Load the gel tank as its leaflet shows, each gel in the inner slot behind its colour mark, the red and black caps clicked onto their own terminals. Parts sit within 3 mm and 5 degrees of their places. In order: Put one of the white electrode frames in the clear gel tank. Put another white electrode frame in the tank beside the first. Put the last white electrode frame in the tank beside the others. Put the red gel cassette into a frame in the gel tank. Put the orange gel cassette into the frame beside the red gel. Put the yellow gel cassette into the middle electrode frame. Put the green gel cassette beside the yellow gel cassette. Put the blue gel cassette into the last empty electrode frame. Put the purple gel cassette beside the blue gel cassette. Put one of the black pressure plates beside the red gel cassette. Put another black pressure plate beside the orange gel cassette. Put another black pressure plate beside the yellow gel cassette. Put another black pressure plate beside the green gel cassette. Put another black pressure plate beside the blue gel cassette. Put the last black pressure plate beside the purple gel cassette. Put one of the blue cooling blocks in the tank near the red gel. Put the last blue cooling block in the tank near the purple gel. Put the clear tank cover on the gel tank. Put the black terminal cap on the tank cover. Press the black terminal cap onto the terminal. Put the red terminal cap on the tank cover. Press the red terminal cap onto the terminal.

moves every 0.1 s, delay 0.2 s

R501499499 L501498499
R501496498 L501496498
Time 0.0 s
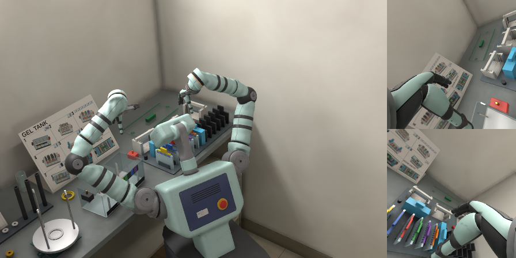C533 R485767714500600500448500585081t513490603i518589604m503590605e555762722 L411770680500600500552500415081t513510603i518411604m503410605e382768615

R502491497e502493497 L502492497e502492496
R502486497501500500500e505486494 L503486496501500501500e504484491
R503481495501500501500e507480493 L503480495e504478490
R503478496e507477493 L502477496e504476491
R501474498e506474491 L501474498e505473492
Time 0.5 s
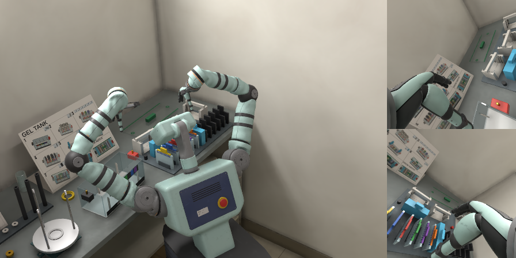C533 R486763714500600501448499585081t513490603i518589604m503590605e557758720 L412765679499600501552501415081t513510603i518411604m503410605e384764613

R500474500500500500500e504474491 L501474500e506473494
R500477500e504476493 L501477500e504475494
R501479500e504477495 L500479500501500500500e503477494
R501480500e504477495 L500479499e503477494
R501479499e504477494 L501479499e503477495
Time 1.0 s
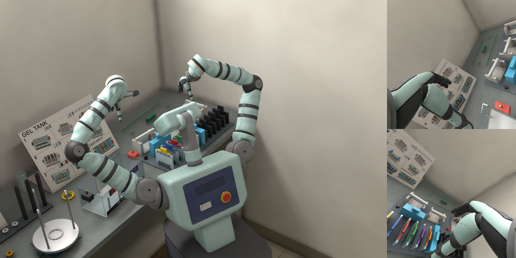C533 R486751713499600501448499585081t513490603i518589604m503590605e560743714 L412753679499600501552501415081t513510603i518411604m503410605e388749608

R501478499e503477494 L501479499e504477496
R500480500e503478495 L500480499e503478496
R500480500e503478495 L500479500e504477496
R501480500e503479495 L501480500e504477496
R501480500e502479495 L501480499e504478497
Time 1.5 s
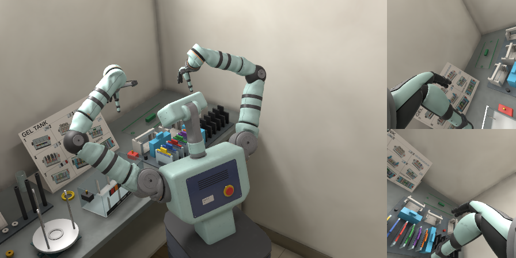C533 R486738713499600501448499585081t513490603i518589604m503590605e563730710 L412740679499600501552501415081t513510603i518411604m503410605e390736604

R500481499e502479495 L501480500e503479497
R500480500e501479496 L500480500e503479498
R501480500e501479496 L500480500500500500500e503478497
R500479500e501478495 L500479500e504478498
R500480500e501478495 L501480500e504479498
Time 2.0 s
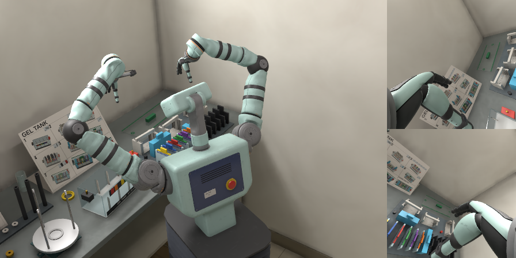C533 R486727713499600501448499585081t513490603i518589604m503590605e565717707 L412729679499600501552501415081t513510603i518411604m503410605e392723601

R500481500e501479496 L500481500e503479498
R500479500e501478495 L500480500500500500500e504478498
R500479501500500500500e500479495 L500480500e504479499
R501482500e500481497 L500481500e503481500
R500485501e501482498 L500485500500500500500e502482499
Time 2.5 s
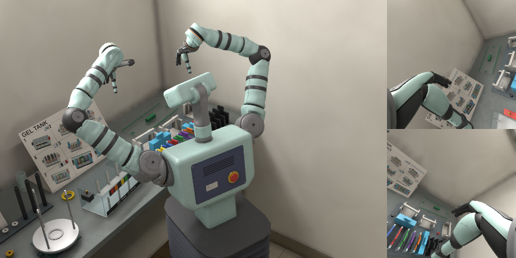C533 R486717714499600501448499585081t513490603i518589604m503590605e566705704 L412719680499600501552501415081t513510603i518411604m503410605e395710600

R500489501500500500500e501485499 L500490501e500485499
R500495500e500492500 L500495501500500500500
hold
hold
R501497500500500500500 L501497499500500500500
